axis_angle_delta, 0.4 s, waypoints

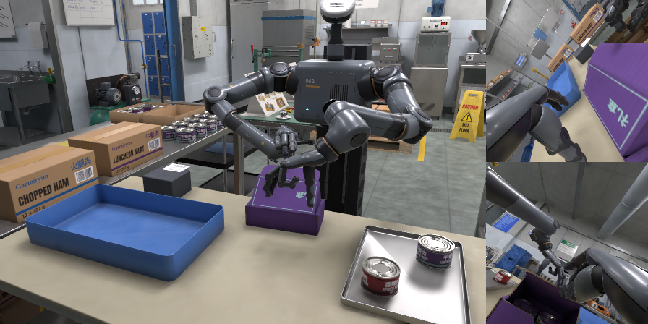R 536 37 1001, 76 40 -52, 52 11 85, 17, tips 17 40 124, 28 94 127, 6 54 125, -13 40 65. L 734 128 975, 26 -11 -96, -24 96 -17, 90, tips 17 6 124, 28 -100 125, 6 -100 125, -13 -40 67. Base. Camera 1543 490 1371, -80 -50 -32, -52 85 -2

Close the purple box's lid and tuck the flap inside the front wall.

right position: 0.0 0.0 0.0; gripper: 0.9; thumb: 0.0 -0.1 0.0; index: -0.2 -2.4 0.2; middle: 0.0 0.1 0.0; ring: 0.0 0.0 0.0
left position: 0.0 0.0 0.0; gripper: 8.9; thumb: 0.1 -0.1 0.0; index: 0.0 0.1 0.0; middle: 0.0 0.0 0.0; ring: 0.0 0.0 0.0
base: 0.0 0.0 0.0
